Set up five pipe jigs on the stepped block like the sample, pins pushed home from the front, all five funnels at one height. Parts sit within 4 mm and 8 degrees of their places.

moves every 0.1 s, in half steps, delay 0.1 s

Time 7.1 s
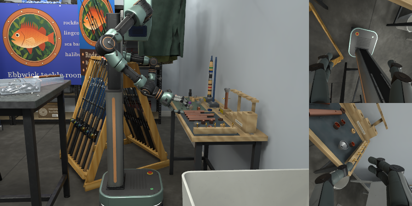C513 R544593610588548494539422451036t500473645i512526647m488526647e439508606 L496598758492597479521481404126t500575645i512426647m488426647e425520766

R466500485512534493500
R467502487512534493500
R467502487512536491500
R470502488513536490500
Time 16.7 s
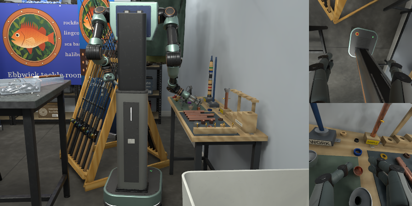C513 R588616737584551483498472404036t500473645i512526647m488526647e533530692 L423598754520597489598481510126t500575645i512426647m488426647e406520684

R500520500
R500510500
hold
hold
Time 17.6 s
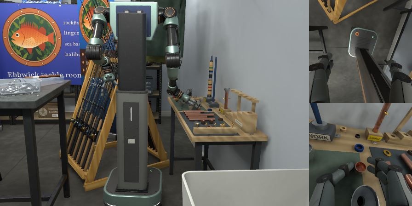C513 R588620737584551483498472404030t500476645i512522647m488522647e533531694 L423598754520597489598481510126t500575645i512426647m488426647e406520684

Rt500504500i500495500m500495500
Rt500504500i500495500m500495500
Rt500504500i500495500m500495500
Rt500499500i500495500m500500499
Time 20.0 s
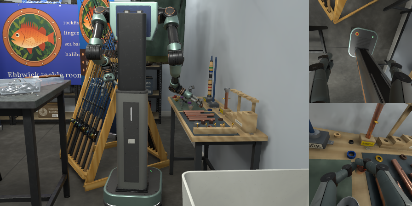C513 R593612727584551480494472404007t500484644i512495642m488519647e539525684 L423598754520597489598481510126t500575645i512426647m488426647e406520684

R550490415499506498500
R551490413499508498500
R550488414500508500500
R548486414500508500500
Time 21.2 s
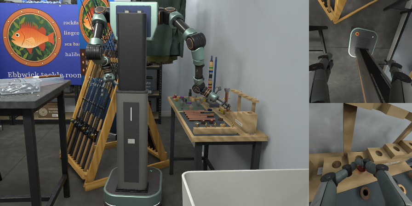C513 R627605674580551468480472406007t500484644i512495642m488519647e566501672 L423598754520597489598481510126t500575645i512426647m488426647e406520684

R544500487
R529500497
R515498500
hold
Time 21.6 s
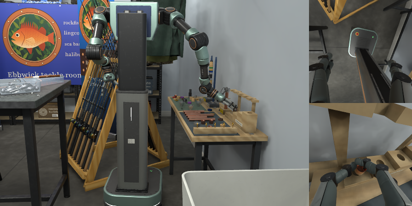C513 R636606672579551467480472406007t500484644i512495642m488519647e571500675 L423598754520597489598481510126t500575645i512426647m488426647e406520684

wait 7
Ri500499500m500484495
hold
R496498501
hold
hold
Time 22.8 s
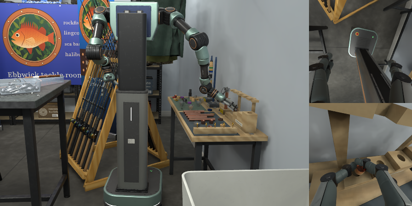C513 R636606672579551467480472406007t500483644i512495642m488519647e571500675 L423598754520597489598481510126t500575645i512426647m488426647e406520684

hold
R499500503498500501500
R500502504496500501500
R501506508494500502500
R501510508493500503500
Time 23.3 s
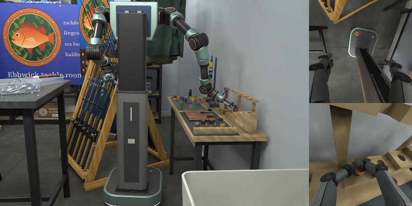C513 R636607672579551466480469407007t500483644i512495642m488519647e571501676 L423598754520597489598481510126t500575645i512426647m488426647e406520684

R500512506
R498512505
R497508503498500501500
R498504501
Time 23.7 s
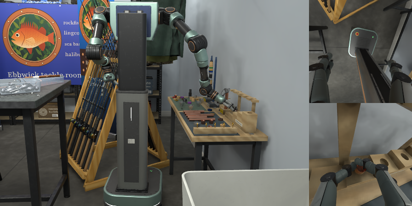C513 R636610673578551465480467408007t500483644i512495642m488519647e570504677 L423598754520597489598481510126t500575645i512426647m488426647e406520684

hold
hold
hold
Rt500505499m500492498
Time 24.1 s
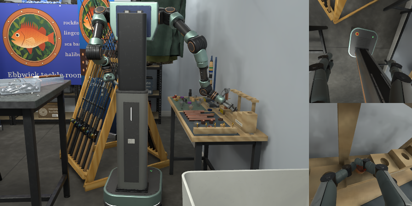C513 R636610673578551465480466408007t500483645i512495642m488519647e569505677 L423598754520597489598481510126t500575645i512426647m488426647e406520684

R499496503t500501500m500499500
Rt500498500i500502500m500501500
R498494501t500497499i500503500m500503499
R493494503t500496499i500505500m500503499
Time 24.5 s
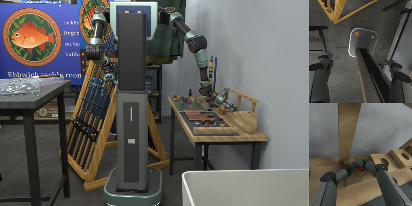C513 R636610673578552465480466408009t500482645i512495642m488521647e570505677 L423598754520597489598481510126t500575645i512426647m488426647e406520684

R483492507t500492500i500515502m500508499
R463490510t500490501i500523503
R446488517500498500500t500494501i500525504m500504500
R439490535500494500500t500498501m500500501
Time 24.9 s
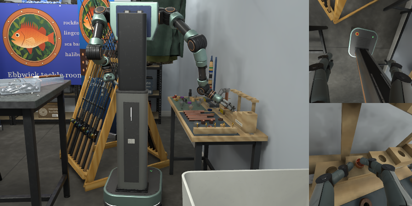C513 R631608675578552465481466408029t500473645i512511644m488527646e569503676 L423598754520597489598481510126t500575645i512426647m488426647e406520684

R439496557500488500500i500511501m500498500
R448502579502480499500
R455506593502476499500i500503500
R459506602502476499500
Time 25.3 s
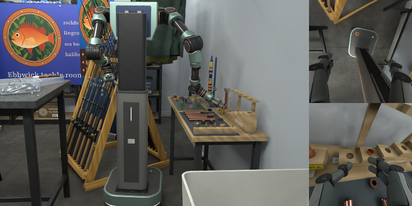C513 R619608689582552474491467406036t500473646i512525646m488526647e563505672 L423598754520597489598481510126t500575645i512426647m488426647e406520684

R460502600502476499500
R460500600502476499500
R458500601502476499500
R458498601501476497500
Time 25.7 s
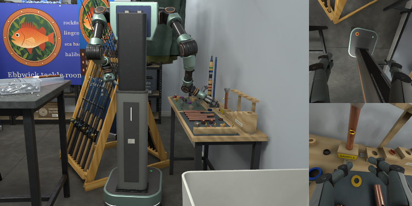C513 R609609714585552492510468406036t500473646i512526646m488526646e553513675 L423598754520597489598481510126t500575645i512426647m488426647e406520684

R459498598501478497500
R458498601504476499500
R458498599503476501500
R458498599501476502500
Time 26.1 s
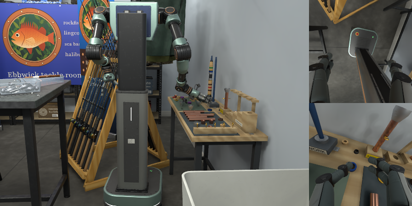C513 R601609734586551506525469408036t500473646i512526646m488526646e547518678 L423598754520597489598481510126t500575645i512426647m488426647e406520684

R459498598502476499500
R458496599502476499500
R458498599500476500500
R458498601501474502500
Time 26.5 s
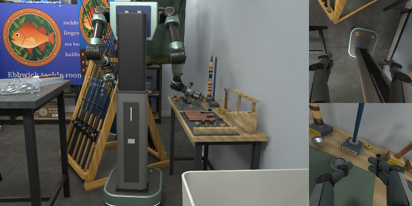C513 R591608759583551523543470415036t500473646i512526646m488526646e538526686 L423598754520597489598481510126t500575645i512426647m488426647e406520684

R461498597503474501500
R462498599502476499500
R464500598500476500500
R462500604501474502500
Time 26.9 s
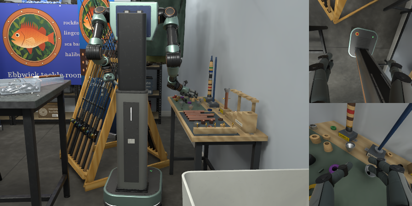C513 R582608781577551539558470424036t500473646i512526646m488526646e533532695 L423598754520597489598481510126t500575645i512426647m488426647e406520684

R463500601503474501500
R465502600502476499500
R465502602500476500500
R466504599499474503500
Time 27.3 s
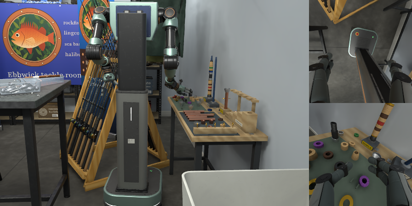C513 R575608801570550551569471434036t500473646i512526646m488526646e530535704 L423598754520597489598481510126t500575645i512426647m488426647e406520684

R465504602501474502500
R464506598500476500500
R462506599498474501500
R463504601499472503500
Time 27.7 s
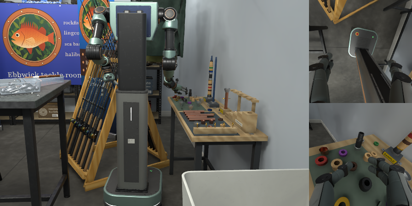C513 R566610827557551565582471451036t500473646i512526646m488526646e529539722 L423598754520597489598481510126t500575645i512426647m488426647e406520684

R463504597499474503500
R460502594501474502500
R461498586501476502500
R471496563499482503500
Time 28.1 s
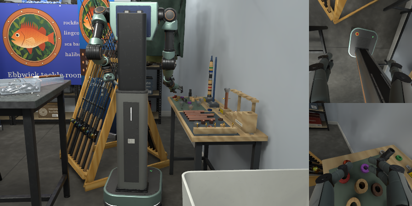C513 R558611846545551573589471466036t500473646i512526646m488526646e529539734 L423598755520597489598481510126t500575645i512426647m488426647e406520684

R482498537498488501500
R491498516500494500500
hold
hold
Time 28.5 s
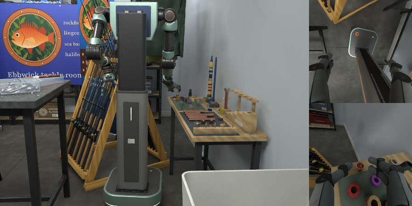C513 R555610854539552576592472473036t500473646i512526646m488526646e529538742 L423598755520597489598481510126t500575645i512426647m488426647e406520684

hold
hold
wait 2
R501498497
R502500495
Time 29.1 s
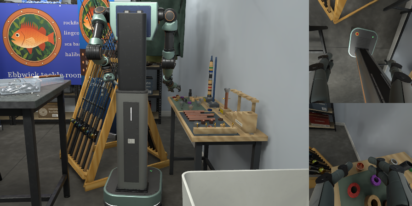C513 R555610854539552576592472473036t500473646i512526646m488526646e529538742 L423598755520597489598481510126t500575645i512426647m488426647e406520684

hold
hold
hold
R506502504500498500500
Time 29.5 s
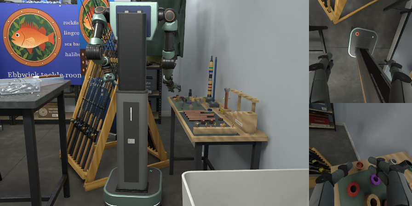C513 R555611853539552576592472473036t500473646i512526646m488526646e529538741 L423598755520597489598481510126t500575645i512426647m488426647e406520684

R513510512500494500500
R519520520500492500500
R522528522500490500500
R515532516
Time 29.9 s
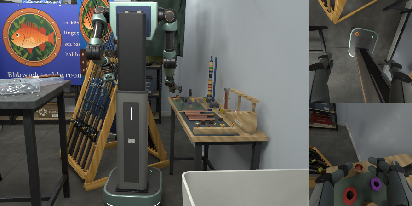C513 R558614857535552578593471477036t500473646i512526646m488526646e531538745 L423598754520597489598481510126t500575645i512426647m488426647e406520684

R507534506
R500526500
R499514498
R497504499
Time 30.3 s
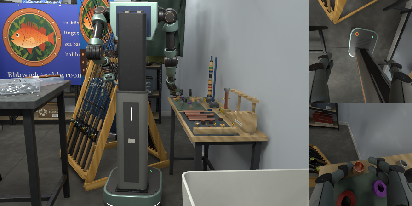C513 R560620858534552579593472479036t500473646i512526646m488526646e534535755 L423598755520597489598481510126t500575645i512426647m488426647e406520684

R499500498
hold
hold
Rt500505500i500497500m500496500
Ri500496500m500495500
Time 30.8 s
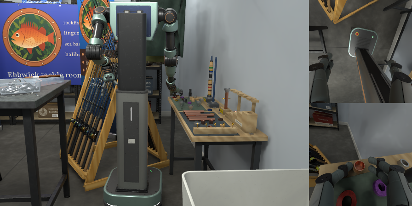C513 R560621858534552579593472479036t500473646i512526646m488526646e533535756 L423598755520597489598481510126t500575645i512426647m488426647e406520684

Rt500505500
Rt500505500i500496500m500495500
Rt500505500i500496500m500495500
Rt500505500i500496500
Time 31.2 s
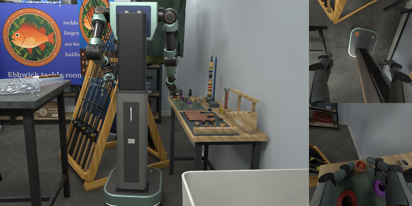C513 R560621858534552579593472479026t500478646i512522646m488521646e534535756 L423598755520597489598481510126t500575645i512426647m488426647e406520684

Rt500501500i500496500m500499500
Ri500496501m500501500
Ri500496501
Ri500496500
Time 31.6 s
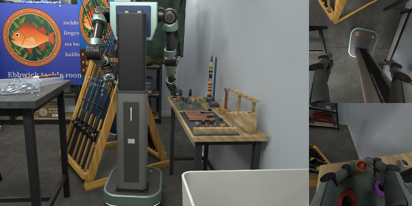C513 R560621858534552579593472478022t500480646i512518646m488520647e534535756 L423598755520597489598481510126t500575645i512426647m488426647e406520684

Ri500494500m500499500
Ri500494500
Ri500495500
Ri500494500
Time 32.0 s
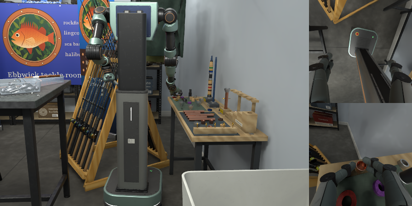C513 R560621858534552579593472479019t500480646i512511647m488521647e534535756 L423598755520597489598481510126t500575645i512426647m488426647e406520684

Ri500494500
Rt500502499i500499499m500498499
Rt500507498i500497498m500494498
Rt500512496i500494496m500490497
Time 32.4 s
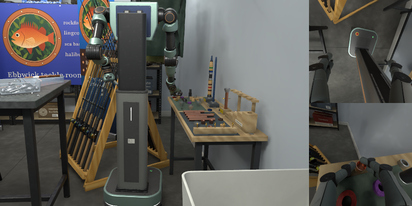C513 R560621858534552579593472479016t500481646i512506647m488520647e534535756 L423598755520597489598481510126t500575645i512426647m488426647e406520684

Rt500513496i500493497m500490497
R499494498i500494497m500488496
R500488500t500510496i500496499m500487496
R502478499t500510496i500497499m500485495
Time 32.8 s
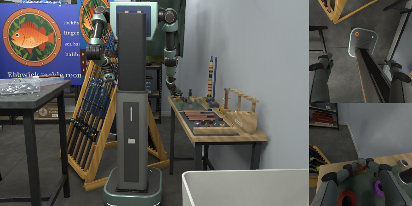C513 R560621858534552579593472478009t500485645i512501643m488521647e533535756 L423598755520597489598481510126t500575645i512426647m488426647e406520684

R503470497502500499500
R507466486502504499500m500484495
R515464473504510499500t500511496i500499500
R528466450506520498500
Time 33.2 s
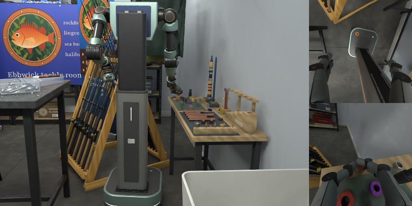C513 R560615857535551578593472477007t500485645i512498643m488521647e534537749 L423598755520597489598481510126t500575645i512426647m488426647e406520684

R537470429506528498500
R544474416505532496500
R547478406503534497500
R546482404504532499500
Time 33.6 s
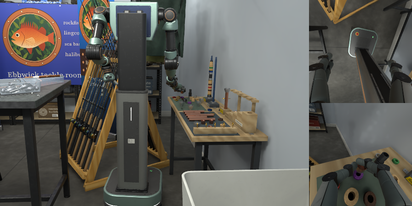C513 R568609843550548572587471459007t500486645i512498643m488521647e533539733 L423598755520597489598481510126t500575645i512426647m488426647e406520684

R544488405502528499500i500499499m500483494
R544494405502526499500
R545498402502526499500
R543498403499524498500
